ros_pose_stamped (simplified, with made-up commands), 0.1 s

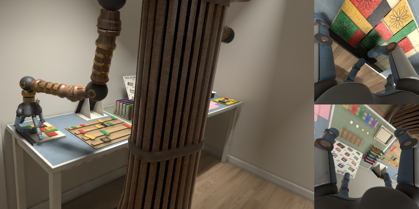R 534 -402 1247, 0 0 -100, 0 100 0, 195, tips 0 -110 179, 109 0 179, 0 109 179, -109 0 179. L 500 515 833, 1 0 -100, 24 -97 0, 18, tips 0 18 163, 136 0 166, 0 -20 163, -137 0 165. Base. Camera -936 681 1470, 77 -56 -29, -56 -82 11
right_pose: {position: {x: 0.5336, y: -0.4020, z: 1.2466}, orientation: {x: 0.000, y: -1.000, z: -0.001, w: 0.001}}
right_gripper: {position: 0.1954}
right_thumb: {thumb_x: 0.0000, thumb_y: -0.1096, thumb_z: 0.1789}
right_index: {index_x: 0.1094, index_y: 0.0000, index_z: 0.1790}
right_middle: {middle_x: 0.0000, middle_y: 0.1094, middle_z: 0.1790}
right_ring: {ring_x: -0.1094, ring_y: 0.0000, ring_z: 0.1790}
left_pose: {position: {x: 0.5004, y: 0.5151, z: 0.8330}, orientation: {x: 0.993, y: 0.122, z: 0.003, w: 0.001}}
left_gripper: {position: 0.0179}
left_thumb: {thumb_x: 0.0000, thumb_y: 0.0177, thumb_z: 0.1628}
left_index: {index_x: 0.1363, index_y: 0.0000, index_z: 0.1657}
left_middle: {middle_x: -0.0001, middle_y: -0.0197, middle_z: 0.1629}
left_ring: {ring_x: -0.1372, ring_y: 0.0000, ring_z: 0.1651}
base: {forward: 0.0000, left: 0.0000, turn_left: 0.000}

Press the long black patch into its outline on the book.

right_pose: {position: {x: 0.5341, y: -0.4019, z: 1.2463}, orientation: {x: 0.000, y: -1.000, z: 0.000, w: 0.001}}
left_pose: {position: {x: 0.5012, y: 0.5155, z: 0.8328}, orientation: {x: 0.993, y: 0.122, z: 0.003, w: 0.000}}
left_gripper: {position: 0.0141}
left_thumb: {thumb_x: 0.0000, thumb_y: 0.0167, thumb_z: 0.1626}
left_index: {index_x: 0.1417, index_y: 0.0000, index_z: 0.1605}
left_middle: {middle_x: -0.0001, middle_y: -0.0174, middle_z: 0.1616}
left_ring: {ring_x: -0.1416, ring_y: 0.0000, ring_z: 0.1612}
base: {forward: 0.0001, left: -0.0001, turn_left: 0.000}
